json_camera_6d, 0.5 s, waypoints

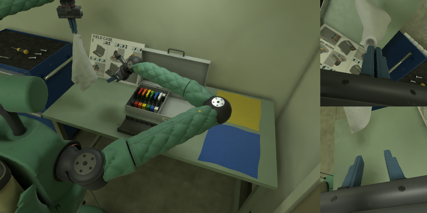R -287 -164 1282, -75 27 61, 33 -64 70, 39. L -453 -402 1164, -3 74 68, -100 3 -8, 2. Base. Camera 1835, 3 -73 -68
{"right": {"position": [-0.287, -0.164, 1.282], "rotation": [-0.577, -0.719, -0.388, 0.329, -0.639, 0.695], "gripper": 0.039}, "left": {"position": [-0.453, -0.402, 1.164], "rotation": [0.075, 0.677, -0.732, -0.997, 0.028, -0.075], "gripper": 0.002}, "base": [0.000, 0.000, 0.000]}

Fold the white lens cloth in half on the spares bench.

{"right": {"position": [-0.292, -0.167, 1.279], "rotation": [-0.582, -0.720, -0.378, 0.329, -0.633, 0.701], "gripper": 0.039}, "left": {"position": [-0.453, -0.403, 1.163], "rotation": [0.446, 0.620, -0.645, -0.894, 0.281, -0.348], "gripper": 0.005}, "base": [0.000, 0.000, 0.000]}
